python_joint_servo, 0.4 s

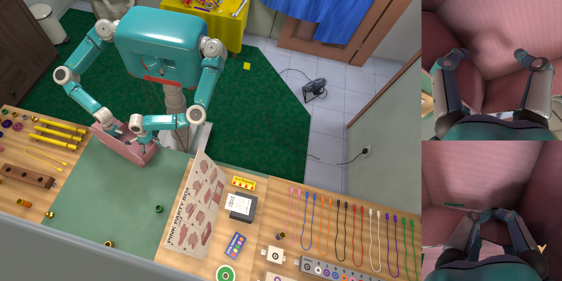R joints 53 44 -69 101 -121 80 -62, 438 -193 24, 10 -1 -99, 62 -78 7, 2, tips 0 -7 124, 6 0 122, 0 9 123, -7 0 123. L joints 63 11 -69 77 -122 93 -14, 424 11 38, 2 10 -100, 3 -99 -10, 98, tips 0 56 123, 56 0 123, 0 -56 123, -56 0 123. Torso joints 471. Base. Camera 933 481 1253, -45 -11 -88, -25 97 1
right.servo_j([0.923, 0.763, -1.197, 1.762, -2.116, 1.401, -1.082])
right.gripper.move(0.002)
right.move_thumb(0.000, -0.007, 0.124)
right.move_index(0.006, 0.000, 0.122)
right.move_middle(0.000, 0.009, 0.123)
right.move_ring(-0.007, 0.000, 0.123)
left.servo_j([1.097, 0.191, -1.200, 1.347, -2.126, 1.627, -0.243])
left.gripper.move(0.098)
left.move_thumb(0.000, 0.056, 0.123)
left.move_index(0.056, 0.000, 0.123)
left.move_middle(0.000, -0.056, 0.123)
left.move_ring(-0.056, 0.000, 0.123)
torso.move(0.471)
base.move(0.000, 0.000, 0.000)

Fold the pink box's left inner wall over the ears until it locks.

right.servo_j([0.917, 0.762, -1.199, 1.748, -2.108, 1.395, -1.090])
right.gripper.move(0.000)
right.move_thumb(0.000, 0.016, 0.108)
right.move_index(-0.027, -0.003, 0.091)
right.move_middle(0.000, -0.019, 0.102)
right.move_ring(0.027, -0.003, 0.091)
left.servo_j([1.126, 0.218, -1.174, 1.406, -2.092, 1.677, -0.221])
left.move_thumb(0.000, 0.055, 0.123)
